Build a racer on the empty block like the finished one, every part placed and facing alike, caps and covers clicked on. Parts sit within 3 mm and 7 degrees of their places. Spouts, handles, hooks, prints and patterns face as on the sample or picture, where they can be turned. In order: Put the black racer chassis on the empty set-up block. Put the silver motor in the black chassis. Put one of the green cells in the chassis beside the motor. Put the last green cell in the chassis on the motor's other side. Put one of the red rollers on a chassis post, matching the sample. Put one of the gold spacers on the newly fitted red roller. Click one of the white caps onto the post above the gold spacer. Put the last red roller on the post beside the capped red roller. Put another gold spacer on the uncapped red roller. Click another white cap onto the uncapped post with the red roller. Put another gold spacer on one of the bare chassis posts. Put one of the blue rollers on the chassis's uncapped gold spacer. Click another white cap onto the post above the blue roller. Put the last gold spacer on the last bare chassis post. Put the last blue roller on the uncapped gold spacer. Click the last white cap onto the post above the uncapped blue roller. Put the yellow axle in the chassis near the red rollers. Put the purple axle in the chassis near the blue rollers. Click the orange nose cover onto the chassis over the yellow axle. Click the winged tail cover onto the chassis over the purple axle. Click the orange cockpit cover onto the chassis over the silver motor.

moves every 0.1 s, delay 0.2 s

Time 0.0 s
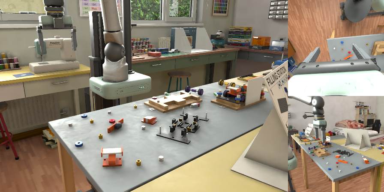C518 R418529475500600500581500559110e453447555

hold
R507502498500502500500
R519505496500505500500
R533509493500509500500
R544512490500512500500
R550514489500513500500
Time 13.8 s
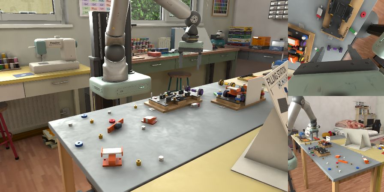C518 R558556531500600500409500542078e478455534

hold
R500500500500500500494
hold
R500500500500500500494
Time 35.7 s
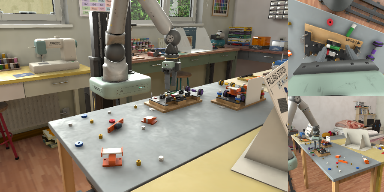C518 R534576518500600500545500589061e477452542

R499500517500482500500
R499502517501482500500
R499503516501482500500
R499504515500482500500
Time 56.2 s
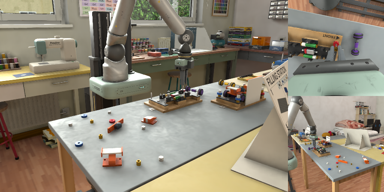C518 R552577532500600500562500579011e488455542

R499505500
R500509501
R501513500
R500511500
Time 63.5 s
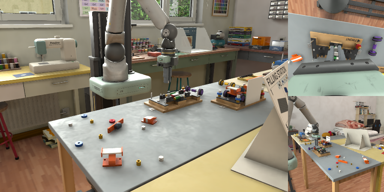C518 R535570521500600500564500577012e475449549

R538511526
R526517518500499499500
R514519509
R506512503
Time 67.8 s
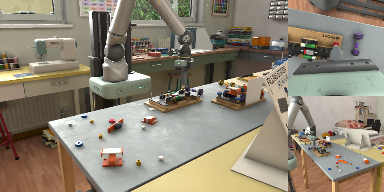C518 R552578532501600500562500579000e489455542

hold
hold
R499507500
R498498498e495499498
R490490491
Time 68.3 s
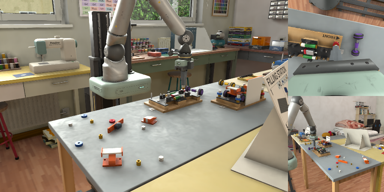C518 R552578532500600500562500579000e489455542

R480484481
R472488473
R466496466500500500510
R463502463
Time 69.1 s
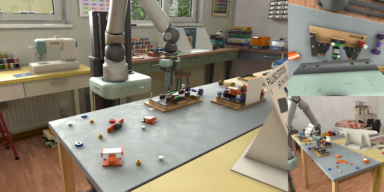C518 R530574510501600500562499579020e475451542

R463505463500501500510
R463505463
R463506464e484505484
R463506464e483506483
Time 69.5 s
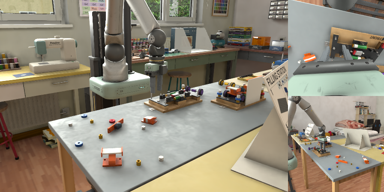C518 R511577492500600501562499578040e468452537

R462505464e484507484
R463505464e484508484
R463505463e483509483
R463505463e483510482
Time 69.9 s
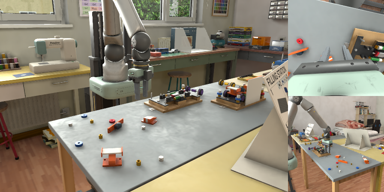C518 R495579476500600501562499578040e460456529

R463506464e483511482
R463508465e483513481
R466510467e484515480
R474512475e487513482
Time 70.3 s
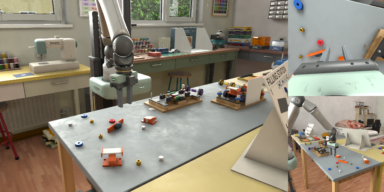C518 R481581462500600501562499578040e454459523

R484513484e492511486
R493508492
R498503498
hold
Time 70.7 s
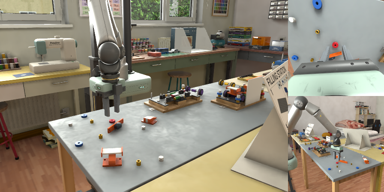C518 R471586452500600501562499578040e448466514

hold
R500500500
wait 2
R500509500
R501518500
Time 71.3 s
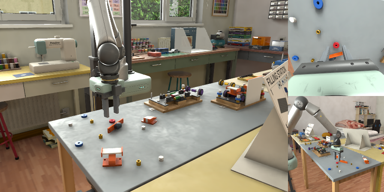C518 R471586452500600500562500578040e448466514

R501518500
R501512500
R500507500
hold
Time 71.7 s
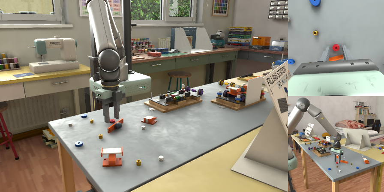C518 R471593452500600501562499578040e449469510

hold
R500500500499500500460
hold
hold
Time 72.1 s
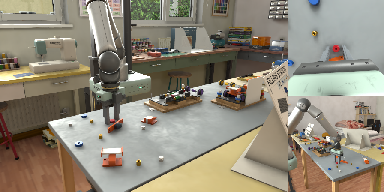C518 R471594452500600500562500578029e449469510

hold
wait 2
R503490502
R508480506
R520476513
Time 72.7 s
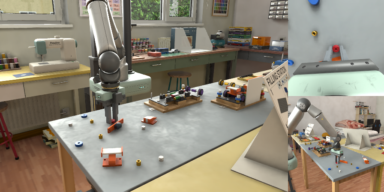C518 R471592452500600500562500578023e449468511

R533478520
R540483525
R542488526501500500500
R543491526
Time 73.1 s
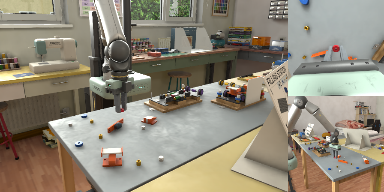C518 R484583461500600499562501578023e456461520

R544492527
R543492527
R543492527e515495510
R543491526
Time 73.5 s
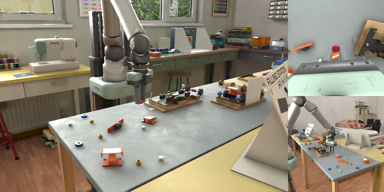C518 R500580471500600500562500578023e462459524

R543492527
R543492527
R543492527
R543492526
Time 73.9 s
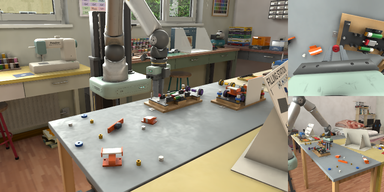C518 R519576483500600500562500578023e470457528

R543492526
R543492527500499500500
R543492527
R543493526
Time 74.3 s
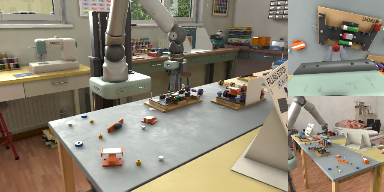C518 R538572495500600500562500578023e478456532

R543495526e520507498
R541503526
R537512523
R526518516
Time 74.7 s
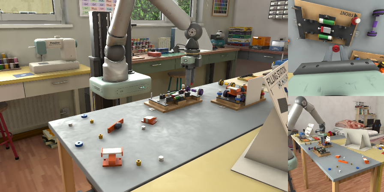C518 R559570508499600500562500579023e489459532

R513519508
R504512502
hold
R500500501
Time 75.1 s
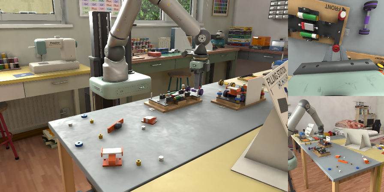C518 R566577512500600500562500579023e497464530

hold
hold
R500502500
R500504499
R500505499
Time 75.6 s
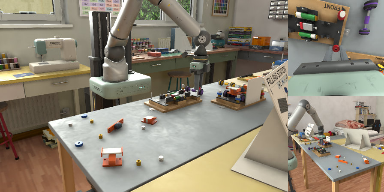C518 R566577513500600500562500579023e497464530

R500505500
R500508500
R500511500
R500512500
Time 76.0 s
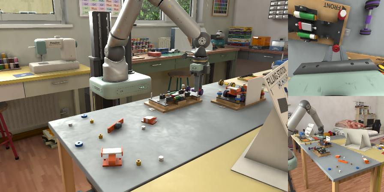C518 R567580513500600500562500579023e498465529

R500512500
R500510500
R500506500
hold
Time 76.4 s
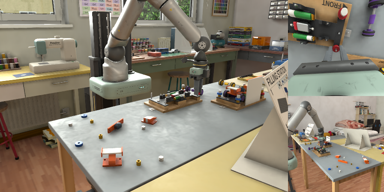C518 R567585512500600500562500579023e500467528

hold
hold
R500500500500500500511
hold
hold
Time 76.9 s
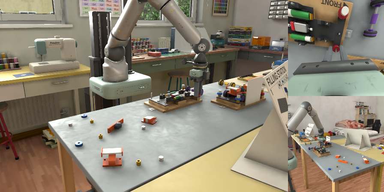C518 R567586512500600500562500579023e501467527

hold
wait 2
R500491500
R498480499
R490473495
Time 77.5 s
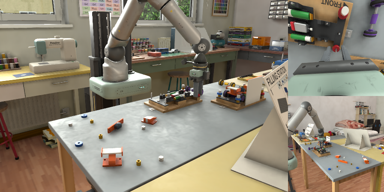C518 R567586512500600500562500579034e501467527

R479474489
R466482482
R457492477
R452499474
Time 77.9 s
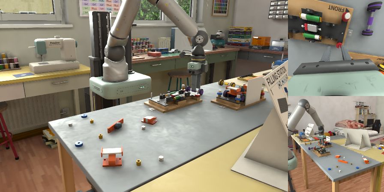C518 R562576510500600500562500579034e493462531

R452502474500500500497e472493498
R452504474
R451504474
R451504475
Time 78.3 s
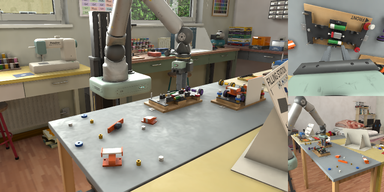C518 R542574499500600500562500579031e481457532

R452504474
R452504474
R451504474500501500497
R451504474
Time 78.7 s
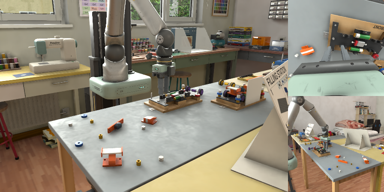C518 R521576488500600500562500579031e471455531

R452504474
R452504474
R451504474
R452504475e477506490
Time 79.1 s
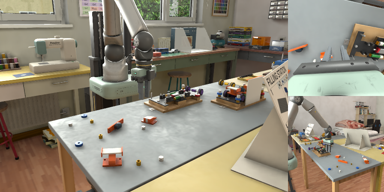C518 R497578475501600500562499578028e460456528

R452504475
R452504474
R452504474
R452506475
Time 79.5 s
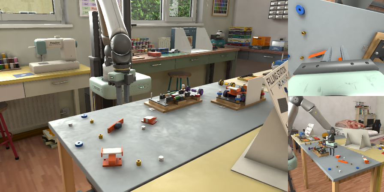C518 R478580465501600500562499578028e452458525

R454508476
R465510481
R477511488
R490508494
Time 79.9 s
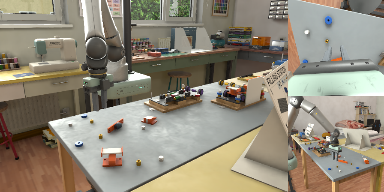C518 R457582454501600500562499578028e443463519

R497503498
R500500500
hold
hold
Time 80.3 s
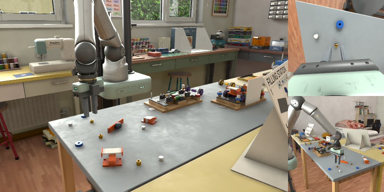C518 R451586450501600500562500578028e440466516

hold
R501510500
R501520499
R500521499
R500514500
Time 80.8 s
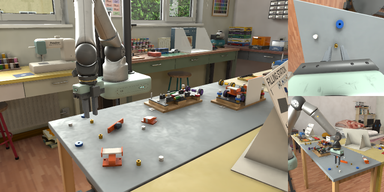C518 R451588450500600500562500578028e440467515

R501507501
hold
hold
R499500500500500500472
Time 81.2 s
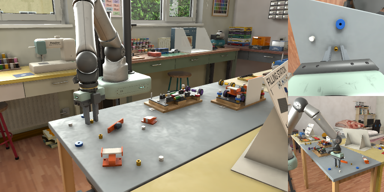C518 R452594450500600500562500578028e440470512

hold
hold
hold
hold
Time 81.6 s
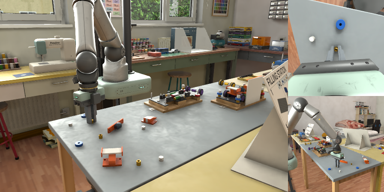C518 R451594450500600500562500578011e440470512

hold
R506492503
R514484507
R527482514e512486514
R538486520e517485515
R544489524e522486514
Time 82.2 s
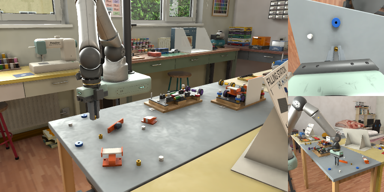C518 R456589452500600500562500578011e442467514

R546491524e522488513
R546492524e521490512
R545492524e521491511
R546493524e521492511
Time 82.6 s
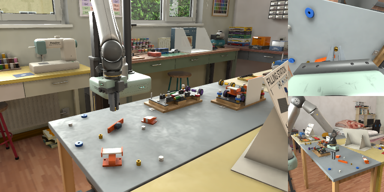C518 R477584464500600500562500578011e453460522

R546493524e520493510
R546493525e520494510
R545493525e519495509
R545493524e519497508
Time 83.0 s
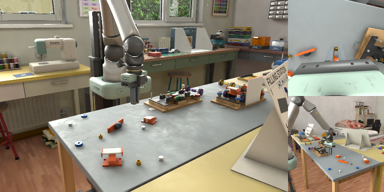C518 R495581473500600500562500578011e460458525

R545492524e518498508
R546492524
R546493524
R546493524
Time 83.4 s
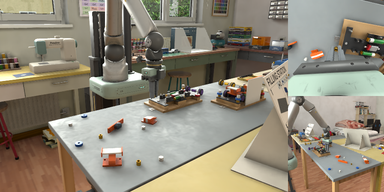C518 R517578486500600500562500578011e470456530

R545493524
R545493524
R545493524500499500500
R546493524
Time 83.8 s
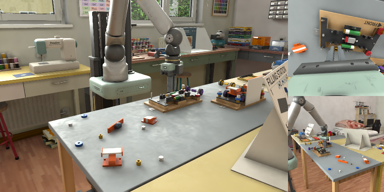C518 R537574497500600500562500578011e479456532

R546494524
R545499524
R542505523e525512494
R530511516
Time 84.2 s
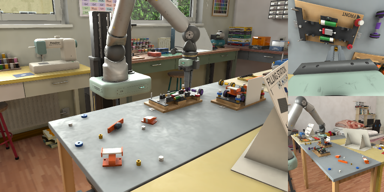C518 R555572506500600500562500579011e487458533

R518514509
R508509504
R502503501
hold
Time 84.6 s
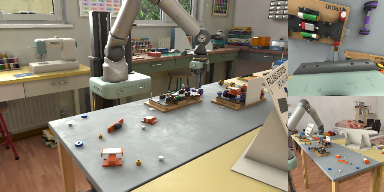C518 R566577512500600500562500579011e496463530

R500500500
hold
R500502500
R500504500
R500505500
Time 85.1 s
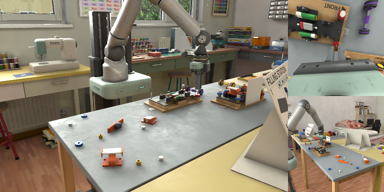C518 R567577512500600500562500579011e497463530

R500506500
R500509500
R500512500
R499511499
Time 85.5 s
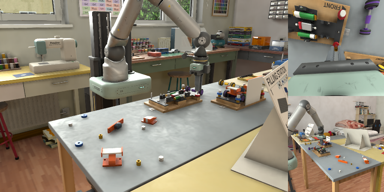C518 R567580512500600500562500579011e498465529

R499507500
R500503500
hold
hold
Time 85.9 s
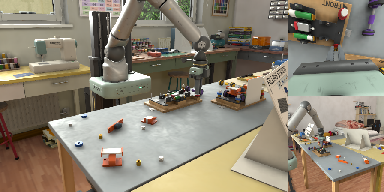C518 R566583512500600500562500579011e499466528

R500500500500500500511
hold
hold
hold
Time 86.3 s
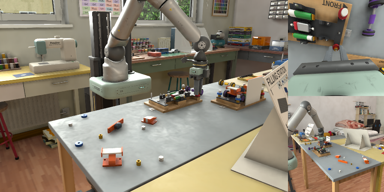C518 R566584512500600500562500579022e500466528

R500490499
R497480496
R486477485500501500500
R475480472500502500503
R468489463500502500500
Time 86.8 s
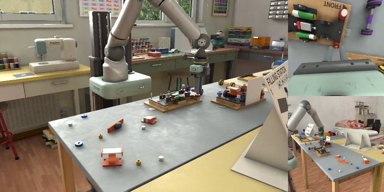C518 R566579512500600500562500579022e497464529

R465499460500502500500
R464505458
R464506458500501500503
R464506459500502500500e481505483
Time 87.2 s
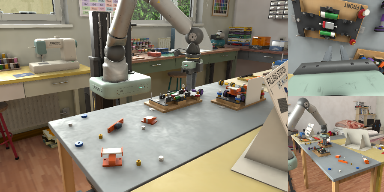C518 R553574497500600500564500577025e488461528

R464506459
R464507459500501501500
R465507459500502501500
R464507459
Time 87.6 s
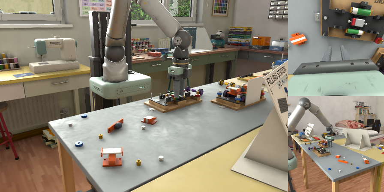C518 R535577476500600500566500575028e478464519

R463506459499501500500
R464506459499502500500
R465506458
R465508459500501500500
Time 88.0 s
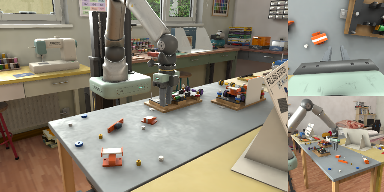C518 R522580461500600500567500574028e473467514

R466509462500501500500e482517480
R473509470
R482509479500501500500
R492506490
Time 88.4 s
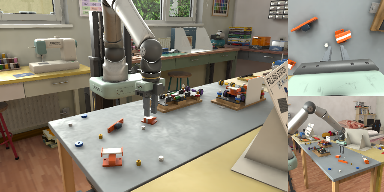C518 R505584441500600500569500573028e464475504

R497502497
hold
hold
hold
